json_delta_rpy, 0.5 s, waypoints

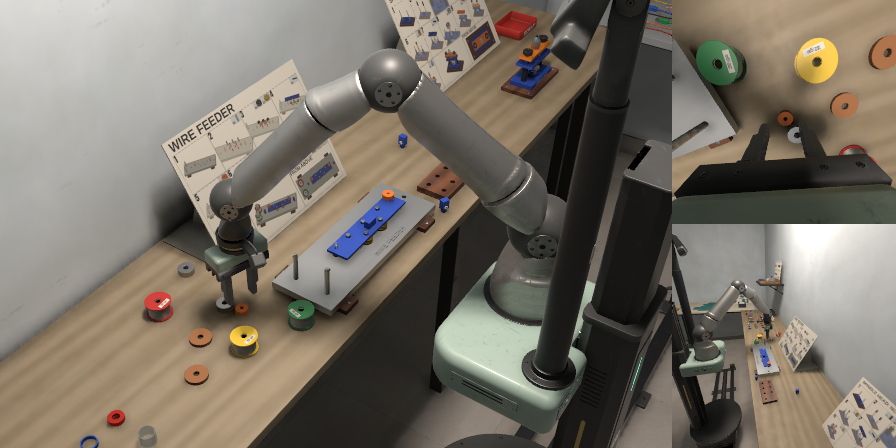R 508 272 53, 0 0 -100, 30 96 0, 42. Base. Camera -342 1155 1201, 45 -63 -63, -82 -58 0

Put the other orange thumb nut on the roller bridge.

{"arm": {"position": {"x": -1.6, "y": 3.2, "z": -36.7}, "rotation": {"roll": 0.3, "pitch": 0.2, "yaw": 2.6}}}
